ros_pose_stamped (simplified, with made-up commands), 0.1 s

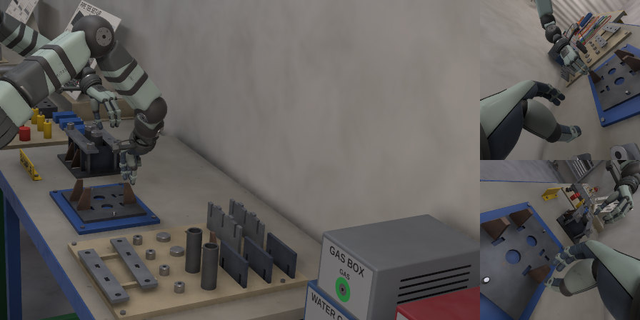R 499 -26 944, 4 2 -100, 15 99 2, 21, tips 13 22 105, 21 55 105, 6 56 106, -8 35 49. L 545 195 1019, 7 -34 -94, -19 92 -35, 50, tips 13 -8 104, 20 -70 105, 5 -71 106, -8 -34 55. Base. Camera -395 -1638 1645, 58 75 -33, 80 -59 7
right_pose: {position: {x: 0.4995, y: -0.0259, z: 0.9442}, orientation: {x: 0.074, y: 0.997, z: 0.010, w: 0.018}}
right_gripper: {position: 0.0205}
right_thumb: {thumb_x: 0.0132, thumb_y: 0.0225, thumb_z: 0.1048}
right_index: {index_x: 0.0206, index_y: 0.0553, index_z: 0.1053}
right_middle: {middle_x: 0.0056, middle_y: 0.0558, middle_z: 0.1058}
right_ring: {ring_x: -0.0084, ring_y: 0.0347, ring_z: 0.0492}
left_pose: {position: {x: 0.5454, y: 0.1947, z: 1.0192}, orientation: {x: -0.101, y: 0.979, z: -0.174, w: 0.017}}
left_gripper: {position: 0.0498}
left_thumb: {thumb_x: 0.0127, thumb_y: -0.0082, thumb_z: 0.1044}
left_index: {index_x: 0.0199, index_y: -0.0705, index_z: 0.1053}
left_middle: {middle_x: 0.0051, middle_y: -0.0707, middle_z: 0.1055}
left_ring: {ring_x: -0.0084, ring_y: -0.0337, ring_z: 0.0554}
base: {forward: 0.0000, left: 0.0000, turn_left: 0.000}

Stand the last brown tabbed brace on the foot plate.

right_pose: {position: {x: 0.5021, y: -0.0654, z: 0.9743}, orientation: {x: 0.165, y: 0.986, z: 0.009, w: 0.016}}
right_gripper: {position: 0.0269}
right_thumb: {thumb_x: 0.0132, thumb_y: 0.0193, thumb_z: 0.1047}
right_index: {index_x: 0.0205, index_y: 0.0586, index_z: 0.1053}
right_middle: {middle_x: 0.0056, middle_y: 0.0589, middle_z: 0.1058}
right_ring: {ring_x: -0.0084, ring_y: 0.0337, ring_z: 0.0542}
left_pose: {position: {x: 0.5450, y: 0.1950, z: 1.0194}, orientation: {x: -0.101, y: 0.979, z: -0.174, w: 0.017}}
left_thumb: {thumb_x: 0.0128, thumb_y: -0.0080, thumb_z: 0.1044}
left_index: {index_x: 0.0199, index_y: -0.0708, index_z: 0.1053}
left_middle: {middle_x: 0.0051, middle_y: -0.0709, middle_z: 0.1055}
left_ring: {ring_x: -0.0084, ring_y: -0.0335, ring_z: 0.0547}
base: {forward: -0.0001, left: 0.0000, turn_left: 0.000}
